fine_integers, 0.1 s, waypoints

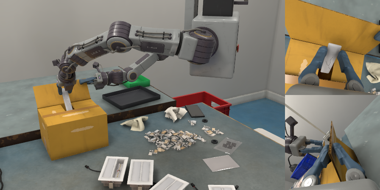R 588 31 218, 71 70 0, 58 -58 -57, 2. L 606 150 217, 42 -42 -81, -71 -70 0, 23. Base. Camera -74 1242 672, 27 -89 -36, -96 -29 -1
58845,3078,21751,-17402,-1488,-13397,204,60610,15009,21747,25642,-10765,8378,2277,0,0,0

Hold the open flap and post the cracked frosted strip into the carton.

58764,3143,21834,-17427,-1547,-13466,0,58741,16801,17680,25645,-10765,8358,1969,15,1,-1
